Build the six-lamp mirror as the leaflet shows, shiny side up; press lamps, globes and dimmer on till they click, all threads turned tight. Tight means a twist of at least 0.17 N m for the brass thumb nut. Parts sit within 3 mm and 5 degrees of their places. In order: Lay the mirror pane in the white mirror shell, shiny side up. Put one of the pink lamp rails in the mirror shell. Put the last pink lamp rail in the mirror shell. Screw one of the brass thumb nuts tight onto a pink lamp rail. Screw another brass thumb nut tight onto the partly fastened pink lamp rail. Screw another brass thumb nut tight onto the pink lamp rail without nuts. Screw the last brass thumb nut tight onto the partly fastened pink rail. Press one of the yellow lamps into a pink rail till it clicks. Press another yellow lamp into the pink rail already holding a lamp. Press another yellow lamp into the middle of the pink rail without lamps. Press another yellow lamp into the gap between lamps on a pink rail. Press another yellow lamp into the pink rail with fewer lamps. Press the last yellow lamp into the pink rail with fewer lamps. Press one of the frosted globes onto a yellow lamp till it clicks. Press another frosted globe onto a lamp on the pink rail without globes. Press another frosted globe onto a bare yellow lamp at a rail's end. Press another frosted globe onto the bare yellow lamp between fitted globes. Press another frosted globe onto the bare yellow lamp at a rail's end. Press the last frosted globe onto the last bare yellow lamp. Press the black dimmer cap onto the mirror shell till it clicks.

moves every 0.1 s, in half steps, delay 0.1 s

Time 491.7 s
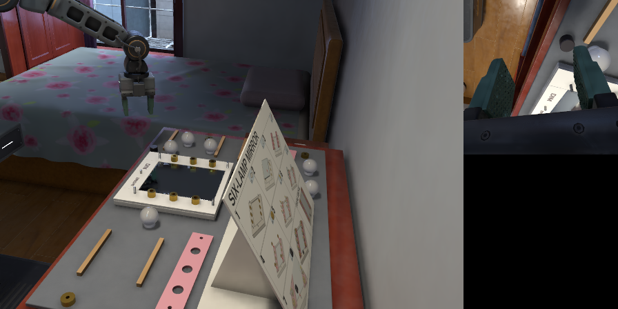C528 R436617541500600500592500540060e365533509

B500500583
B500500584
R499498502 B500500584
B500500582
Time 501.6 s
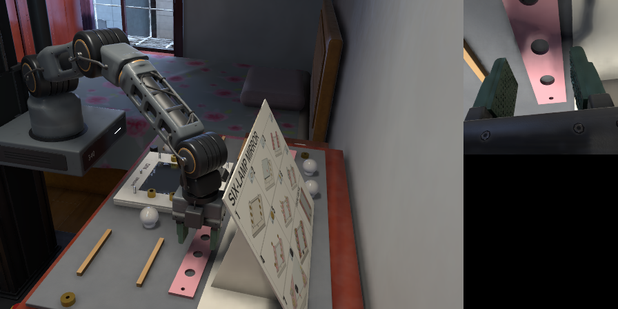C528 R493637412500600500598500479054e436558467

R500538500
R498528499
R500518500498500499484
R500508500
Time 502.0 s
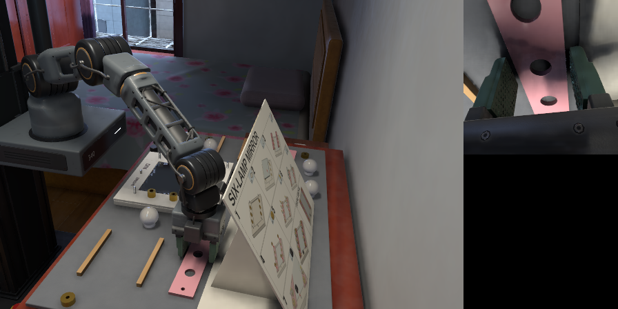C528 R493644412501600500598500479054e437561466

hold
hold
hold
hold
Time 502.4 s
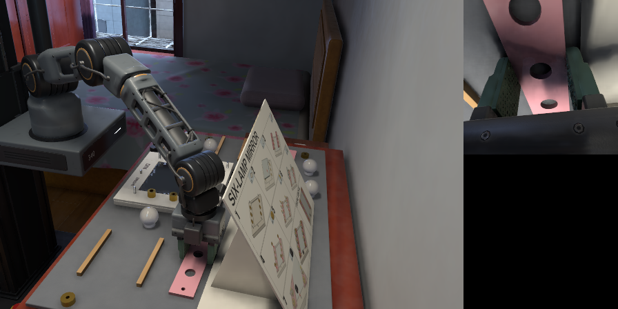C528 R493644412501600500598499479047e437561466

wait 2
R498474503502516501500
R496442510501532503500
R493416531499548502500
R486416557500560500500
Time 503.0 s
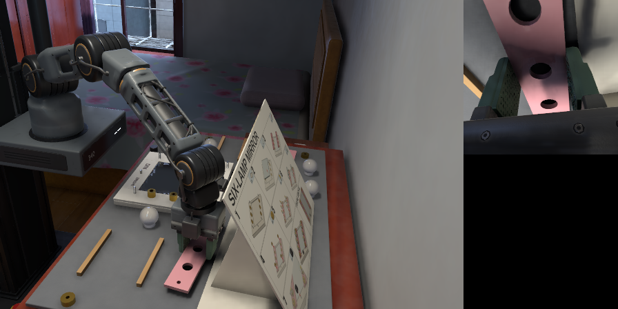C528 R492636414500600500593500464047e435553469

R481438584500566500500
R475466605500568500500
R472486614502568501500
R471494616502568501500
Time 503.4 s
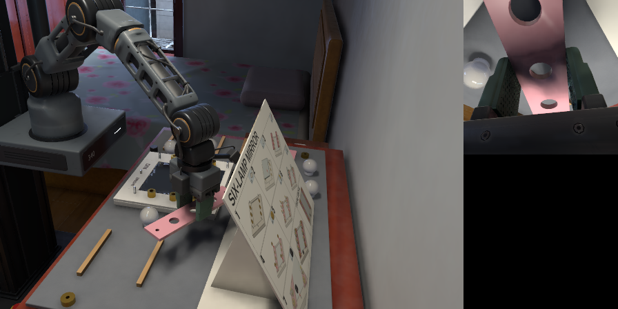C528 R488626432501600499566499425047e429534482

R473498617502568501500
R473500617500568500500
R472506614500566500500
R473514608502564501500
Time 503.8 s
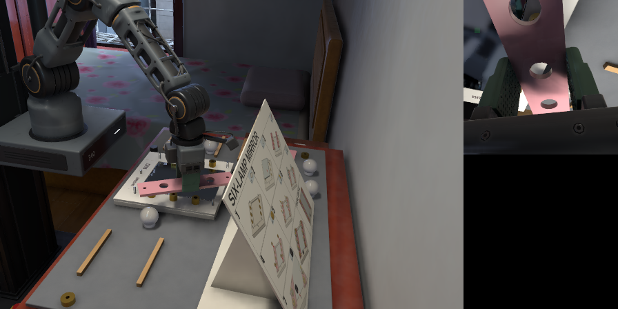C528 R482626457501600499522499402047e424524494

R481524580502554501500
R488530549500538500500
R494526525500524500500
R496516514500514500500
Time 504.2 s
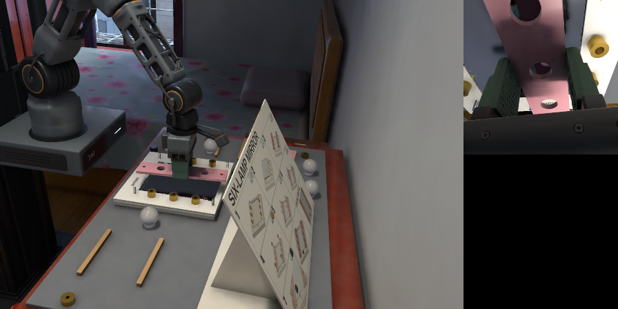C528 R478631472501600500485500401047e424522499

hold
R499502502
hold
hold
R496500472
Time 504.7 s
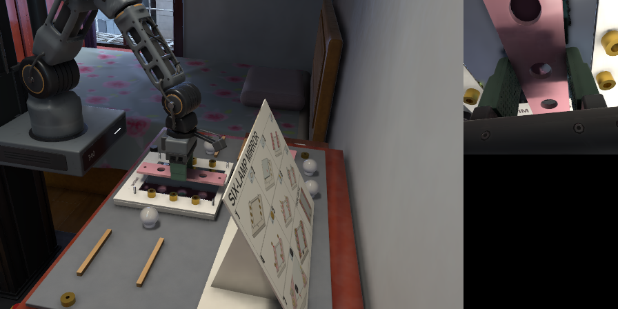C528 R478632473501600500483500401047e424522499

R490502444
R488502432501500498500
R489502434
R490502447
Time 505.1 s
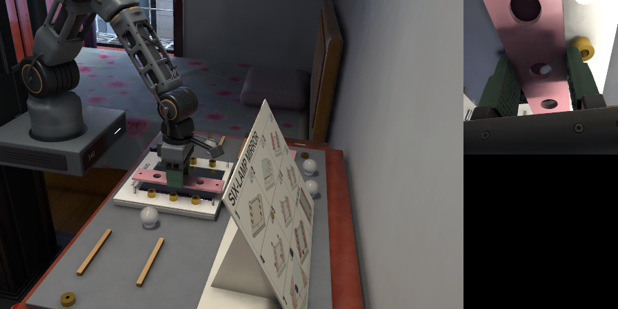C528 R476633460501600500483501401047e424524493

R494504461
R496504479
R499504494
R500502500
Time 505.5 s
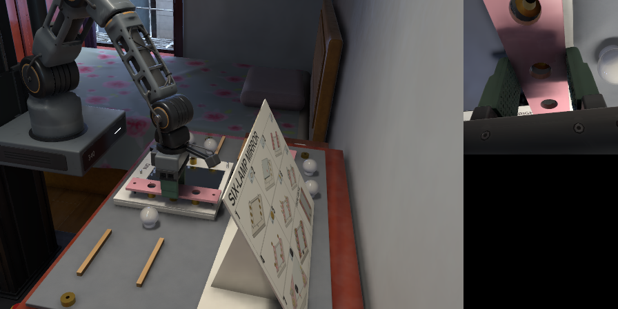C528 R475634455501600500483500401047e424526490

hold
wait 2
R500500500
R498502499
R498506499
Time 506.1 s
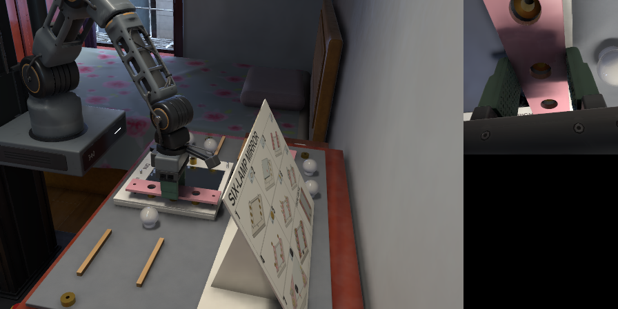C528 R475634455501600500483500401047e424526490

R500506500
R500508500
R500510500
R500508500
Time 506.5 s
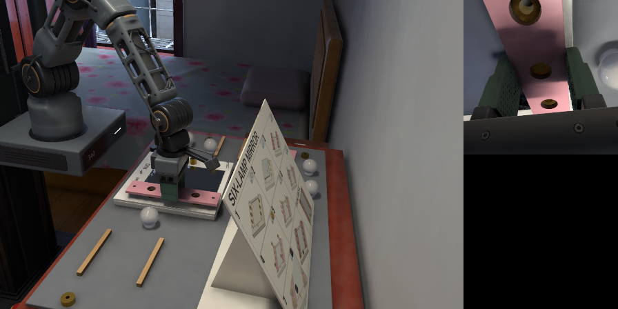C528 R475636455501600500483500401047e425527489

hold
hold
R500508500
R500514500
R500514500
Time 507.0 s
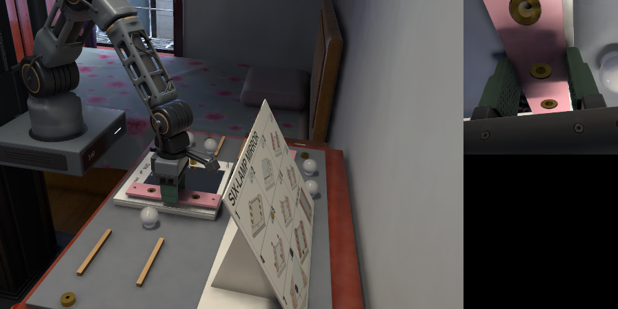C528 R475638455501600500483500401047e426528489

R500508500
hold
hold
R500502500500500500510
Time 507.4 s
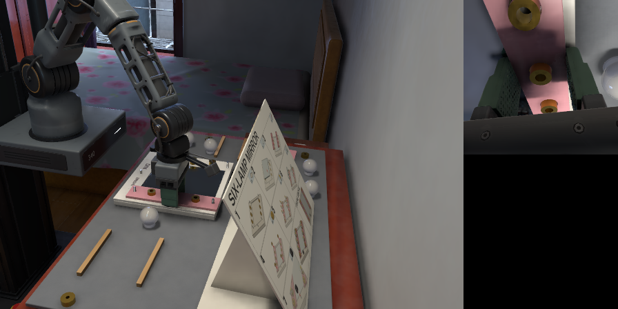C528 R475639455501600499483500401047e426528488

R500500500500500500509
hold
hold
hold
hold
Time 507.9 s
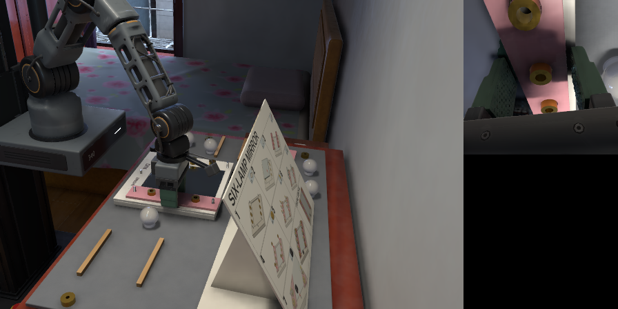C528 R475639455501600500483500401056e426528488

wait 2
R500490500
R502480501501492498489
R506476509500456496500
R511478516501416491500
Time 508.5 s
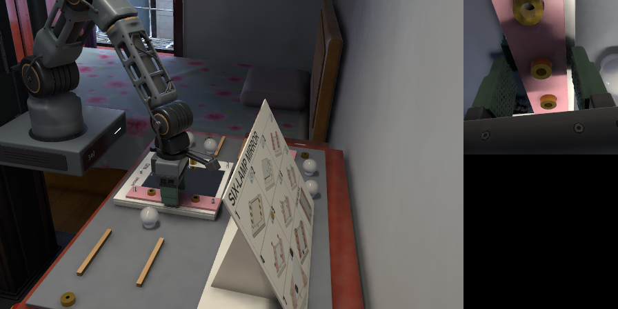C528 R475636455503600500496500400056e425526490

R516486524502396489500
R520490529505392489500
R521494531508392491500
R521496531510390492500
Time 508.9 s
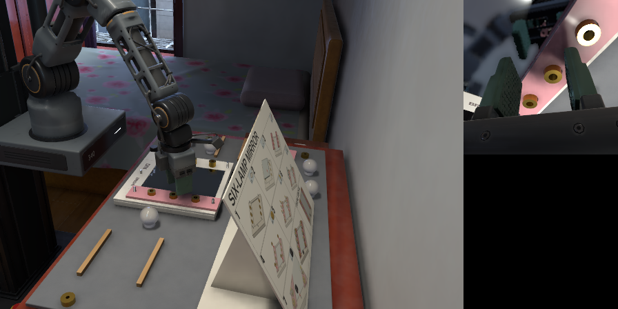C528 R479633461508599507567500426045e424525491

R519498530511392493500
R519498530510392495500
R517498529511390497500
R517500529513390498500
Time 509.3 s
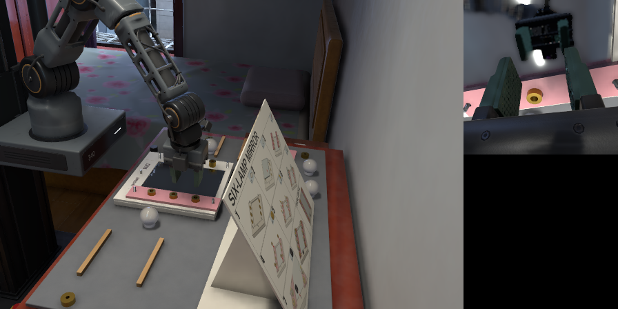C528 R483633468500598518600500497045e428528491

R516500527513392501500
R516498527511392505500
R518500525510392506500
R517500522509392508500
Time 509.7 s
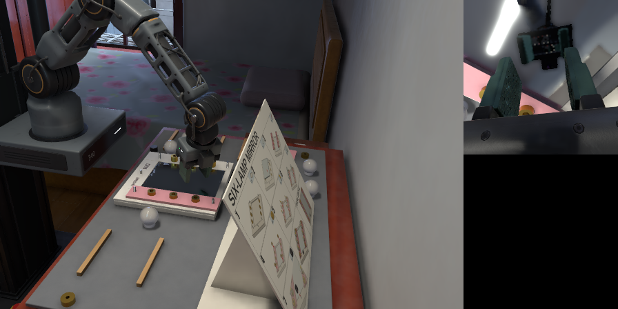C528 R487633474482596519572500570045e435533493

R518500520506392509500
R521498520505392510500
R522500518503392511500
R524500515500392512500
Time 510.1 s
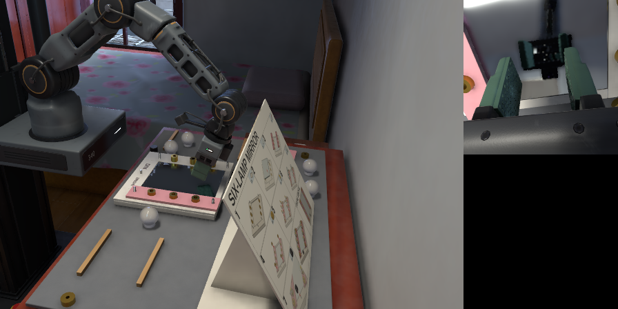C528 R491632478465594497490500600045e442538499

R524500515496392510500
R527498514495392509500
R529498513494392510500
R531498514492392509500
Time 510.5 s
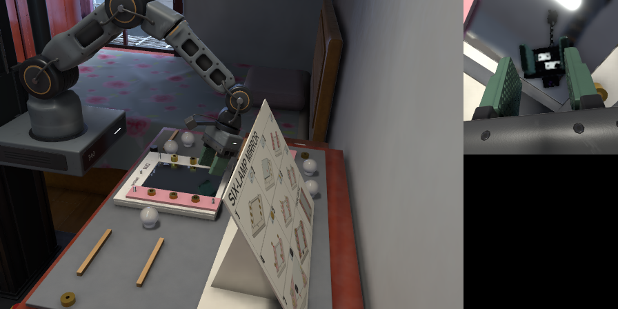C528 R496632481471591470428500570045e444538508

R534500517490392505500
R536498518489392503500
R536498518490392501500
R538498519491392499500
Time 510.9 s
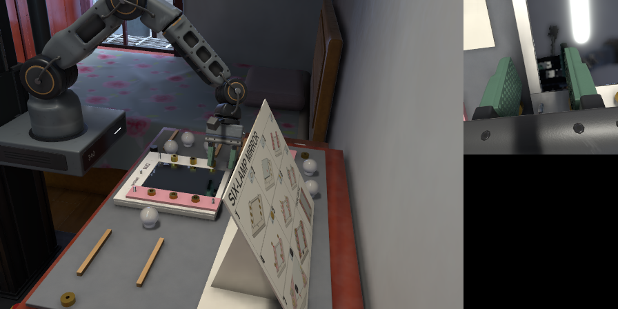C528 R504632484502587450400500497045e440533514

R540500520490392496500
R539500521491394495500
R534498521494404494500
R530498521495414492500
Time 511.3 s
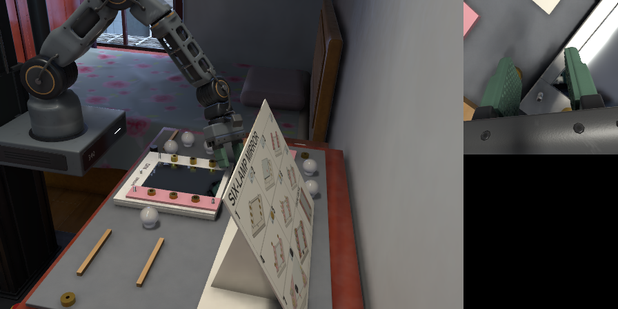C528 R512632489540583460430499428045e435528514

R536500525498424492500
R556500535500438493500
R571498537499454494500
R568500530499476497500
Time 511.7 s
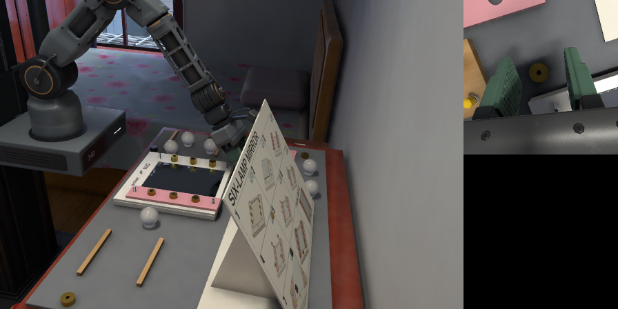C528 R525632497558579483473499404045e437530512

R560498521
R553498516
R552498518
R552502518
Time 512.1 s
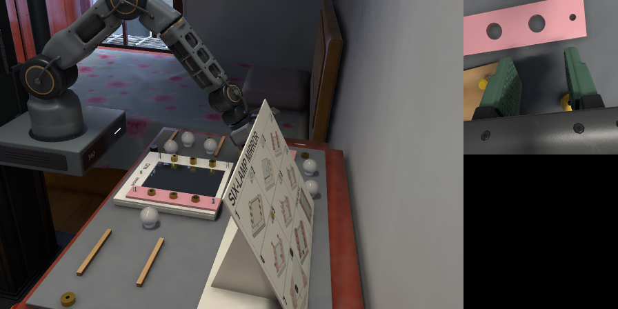C528 R535632500558580484473500404045e443536513

R553504514
R547506512
R534506509
R520504505
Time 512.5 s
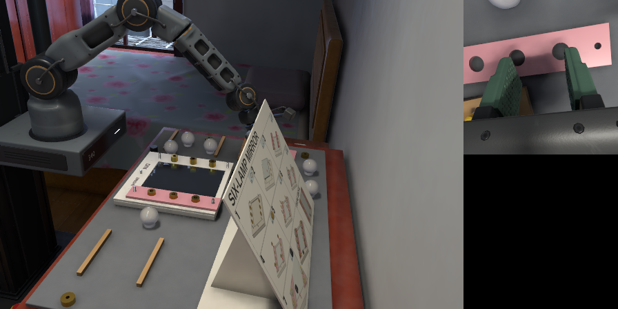C528 R544633503558580484473500404045e448542515

hold
hold
R500498500
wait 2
R512518496
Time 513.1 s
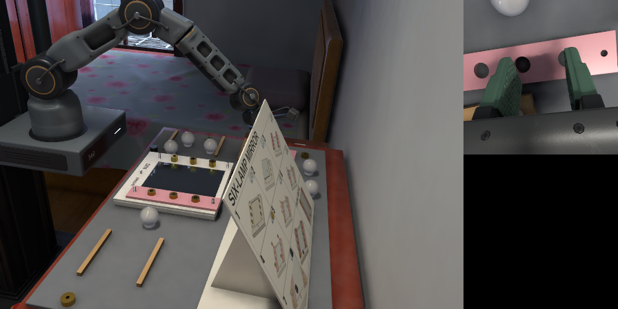C528 R545633503558580484473500404045e448543515

R523534493
R522536495
R512522496
R504516498
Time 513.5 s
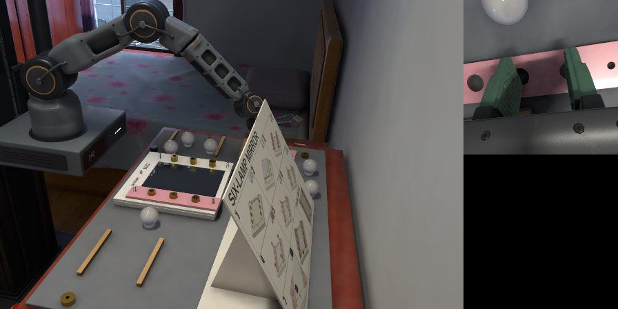C528 R549639502558580484473500404045e452549514

R503516499
R500512500
R500506500500500500479
hold
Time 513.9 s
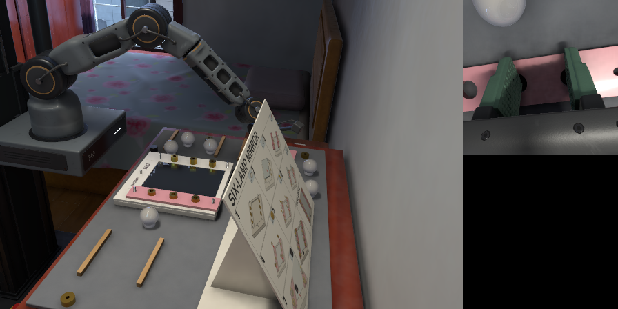C528 R549642502558580484473500404045e453551514

hold
hold
hold
hold
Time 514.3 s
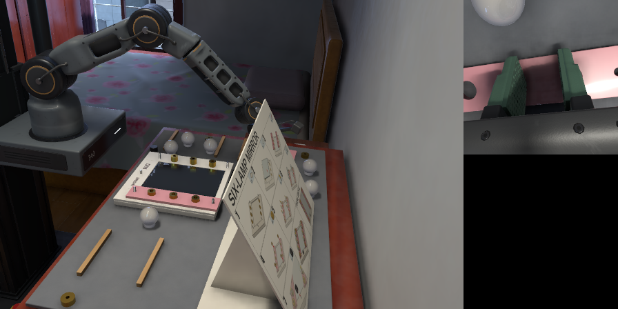C528 R549642502558580484473500404034e453551514

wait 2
R500490500
R498480499500502500500
R495464497500510500500
R489454495500518500500
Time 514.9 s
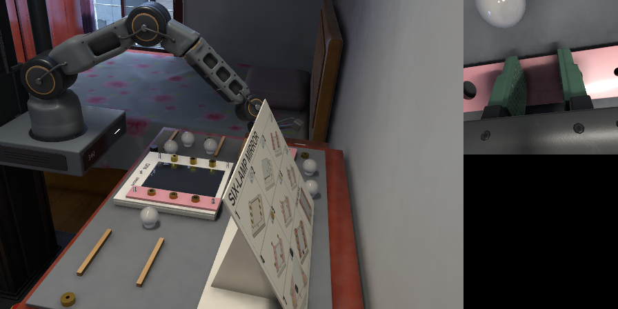C528 R549636502557580481469500405034e452548515

R476454490498524499500
R462464486500528500500
R453474481500530500500
R449482480500530500500
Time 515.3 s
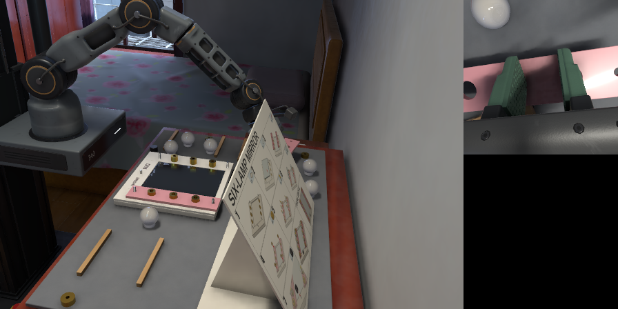C528 R542630499554579471452500412034e447540516

R446490481500530500500
R444496480499530502500
R444498480499528502500
R444500480500528500500
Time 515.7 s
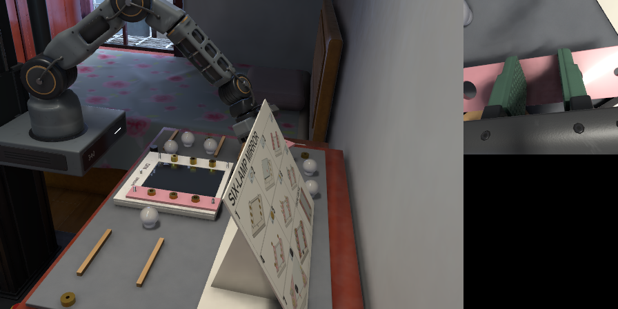C528 R530628495546579460435500424034e442535516

R444500480500530500500
R444500480500530500500
R444500480499528502500
R443500479499528502500
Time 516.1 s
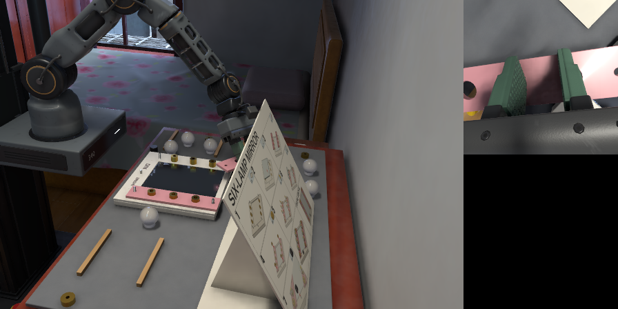C528 R518628490537579451420500440034e439531516

R444500480502530501500
R443500481502530501500
R443500481500528500500
R443498481500528500500
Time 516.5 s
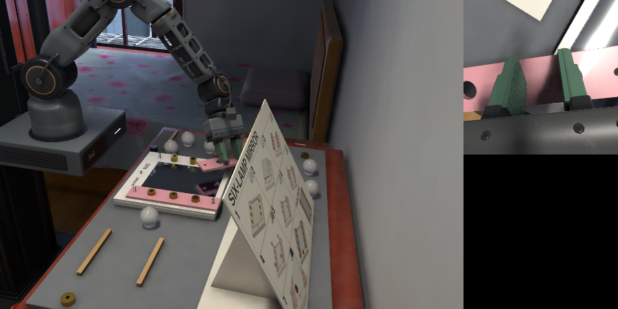C528 R506628486526580445409501458034e435528516

R444498480499530502500
R444500480499530502500
R443500481500528500500
R442500480500528500500
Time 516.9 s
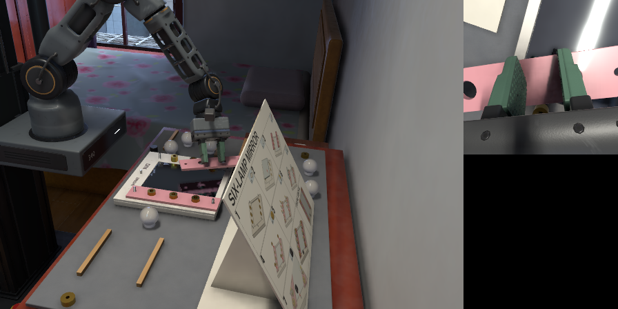C528 R494628482514580441402501478034e432525515

R443500481500530500500
R445500483500530500500
R443500481499528502500
R442504483499528502500
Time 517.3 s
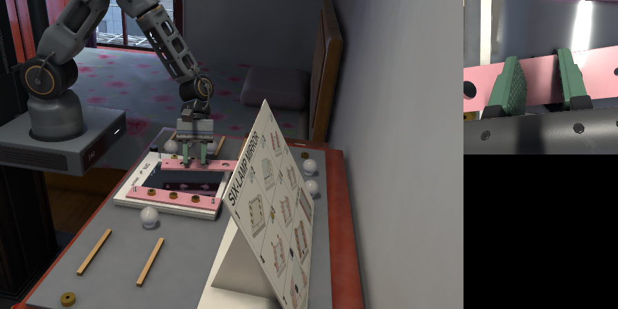C528 R482629478501580440400500499034e429523514

R447510484500530500500
R453516485500528500500
R472522492500516500500
R489526498
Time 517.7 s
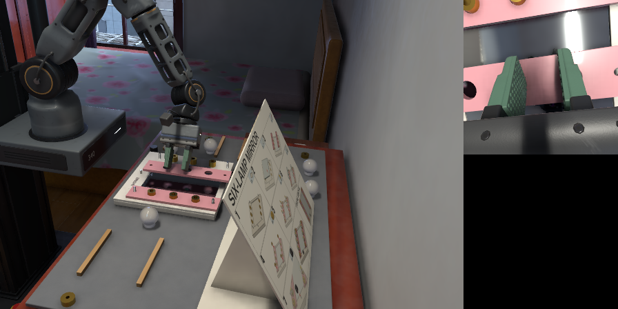C528 R473633475490580440402501517034e429524512

R500524500
R500518500
R500512500
R500508500
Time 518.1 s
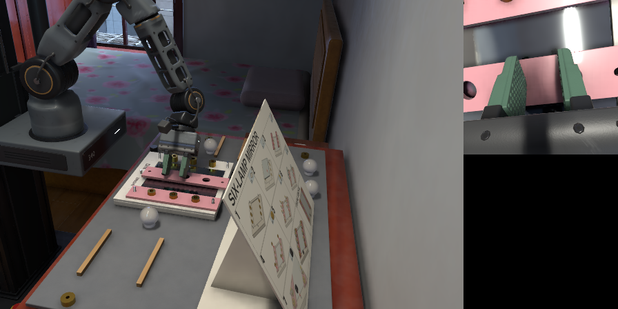C528 R472636475490580440402500517034e432526511

hold
hold
hold
R500500500499500502510
hold
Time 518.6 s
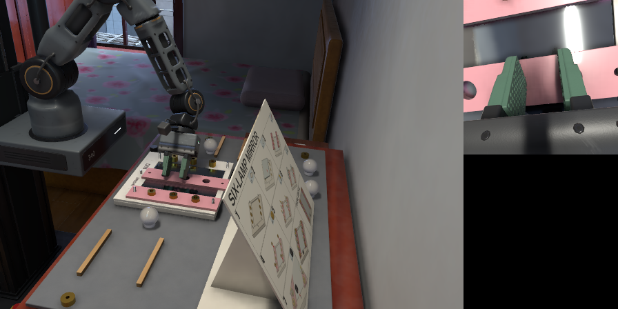C528 R473637475490580440401501517034e432526511

hold
hold
hold
hold
R500484500
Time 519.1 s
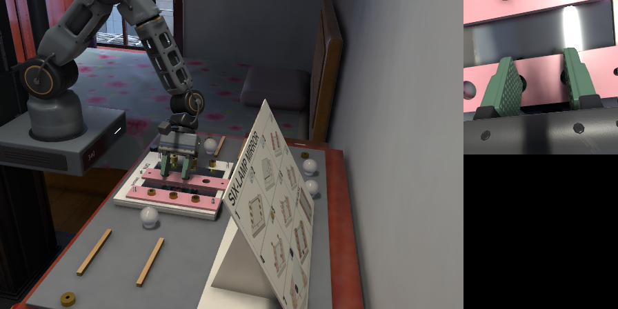C528 R473637475490579440401500517044e433526511

R500472500503506499517
R502474501515536495500
R505486503525568490500
R510494506531582484500
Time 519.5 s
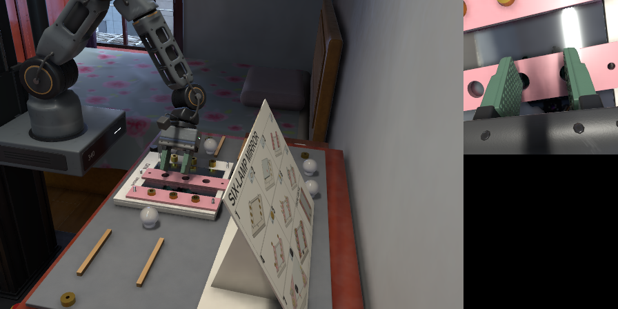C528 R473632475482584448406501534044e430525509

R509494508529584480500
R512492507526584476500
R515492507521586473500
R516492505517586468500
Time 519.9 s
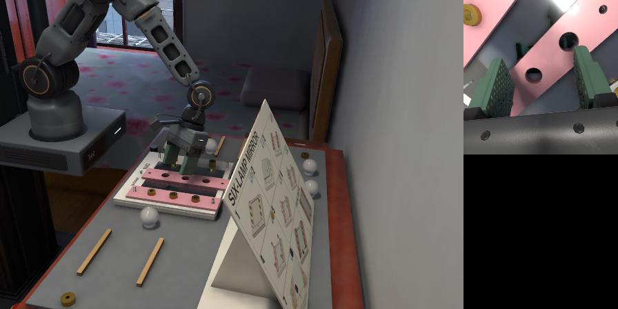C528 R476630477476596485450501587061e429525503

R517492503511582467500
R516492501506574471500
R514496499502562473500
R512498500500546481500
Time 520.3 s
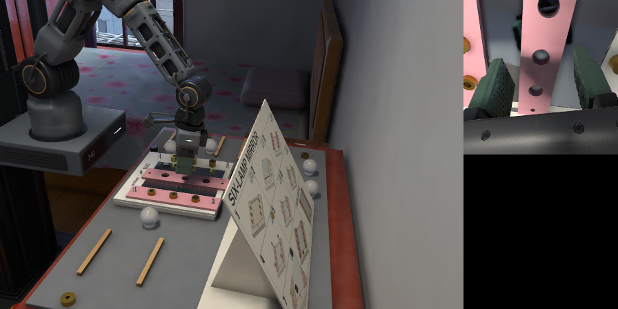C528 R479629477494600500503501600061e425522501

R507498500498530487500
R506498499500514493500
hold
hold
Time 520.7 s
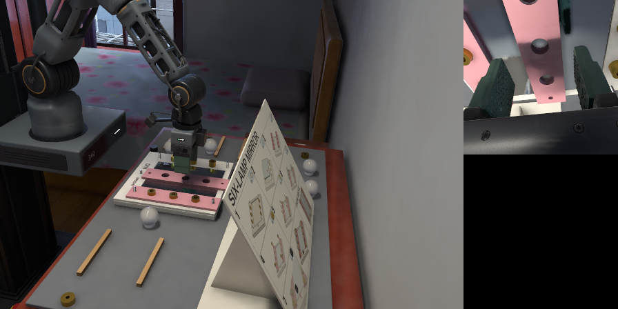C528 R480629477500600500517500598061e423521501

R500500500500500500500
R499504502
R498520499
R498536499
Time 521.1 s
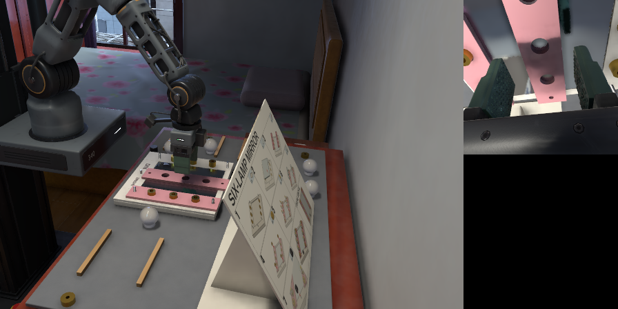C528 R480630477500600500517500598061e424522501

R499542497
R500540500
R500530500
R500518500500500500477
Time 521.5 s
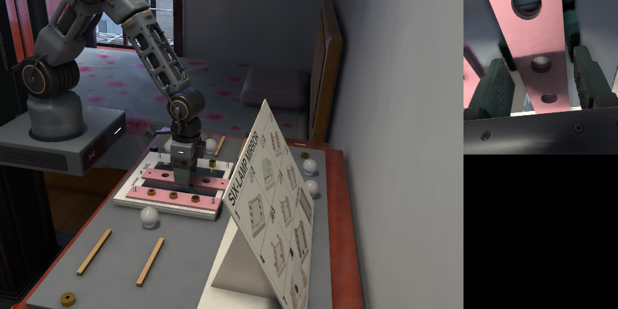C528 R480639477500600500517500598061e428525499

hold
R500502500
hold
hold
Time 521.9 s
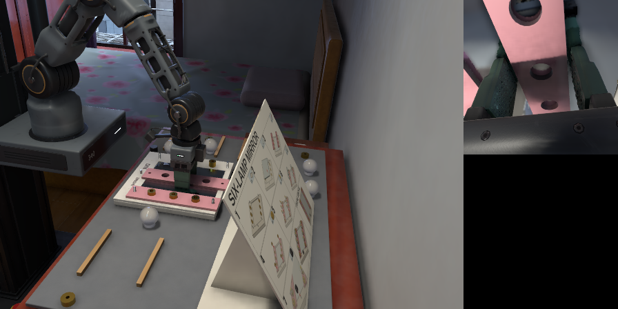C528 R480639477500600500517500598048e429526499

hold
hold
hold
R500484507
R499472516
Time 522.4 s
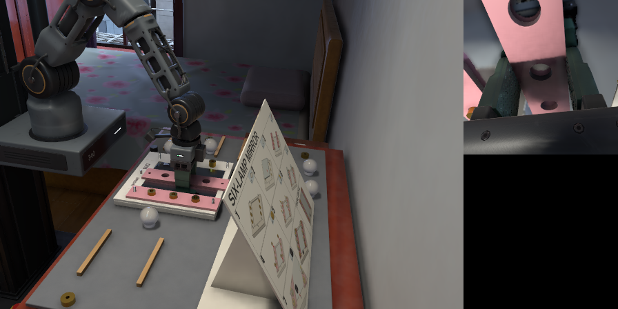C528 R480638477500600500517500598047e428525499

R498470522
R495478523
R498486518
R500492512
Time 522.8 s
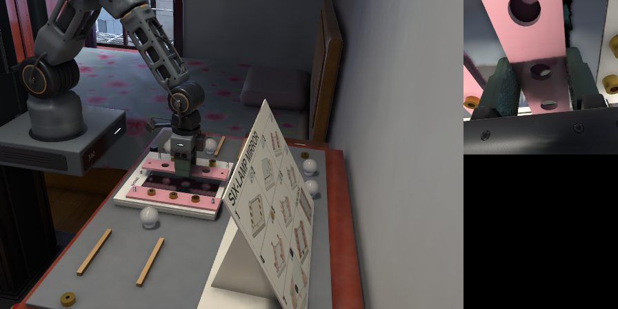C528 R479633482500600500517500598047e425522502

R500496504
hold
hold
hold
R505500526
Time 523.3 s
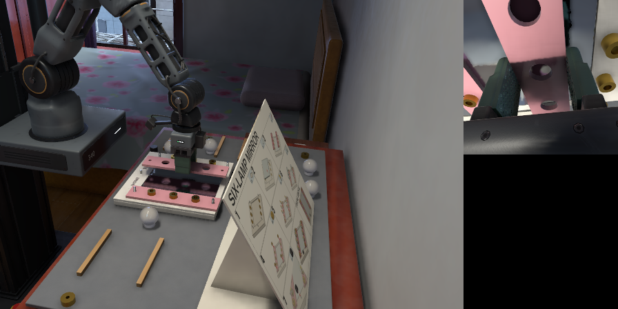C528 R479633483500600500517500598047e425522503

R511500554
R514500569
R512500564
R510502553
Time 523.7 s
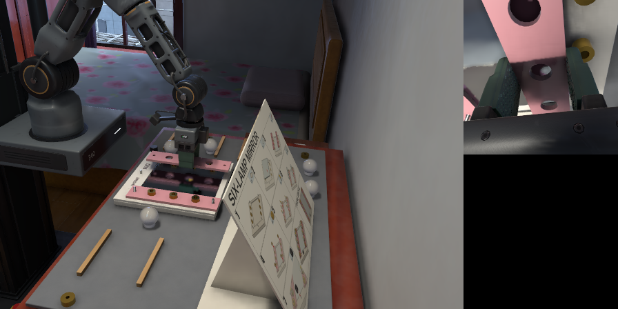C528 R481633494500600500517500598047e426522508

R507502537
R504504521
hold
R500502500
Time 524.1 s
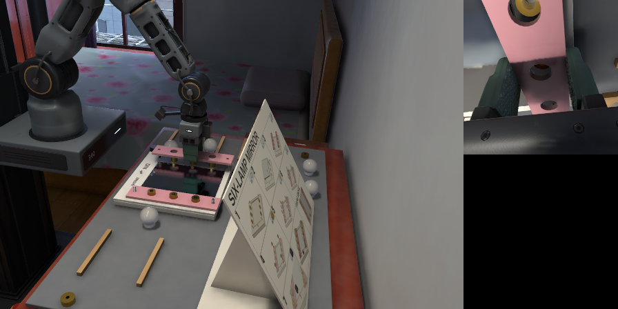C528 R483634500500600500517500598047e427522510

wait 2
R500500500
hold
R500502500
R502504501
